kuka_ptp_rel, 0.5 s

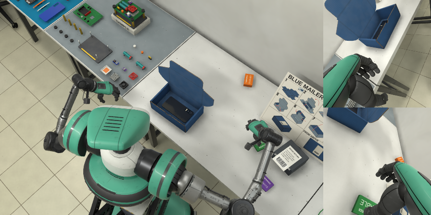R joints 0 73 16 99 98 -70 -51, 464 -430 114, 8 -7 -99, 63 77 0, 78, tips 15 1 125, 21 93 126, 4 93 125, -13 94 121, -28 94 107. L joints -10 37 37 139 79 -98 -30, 325 297 126, 0 0 -100, -65 76 0, 50, tips 15 -14 125, 21 -79 126, 4 -79 125, -13 -80 121, -28 -82 109. Torso joints 229. Base. Camera -309 -478 1699, 40 28 -87, 47 -88 -7

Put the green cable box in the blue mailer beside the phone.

R: PTP_REL {A1 18.17, A2 -4.01, A3 -19.24, A4 -15.53, A5 0.08, A6 -0.35, A7 -12.92}
L: PTP_REL {A1 -0.13, A2 -0.13, A3 0.23, A4 0.09, A5 0.08, A6 -0.07, A7 -0.11}
L: GRIP(49.0)
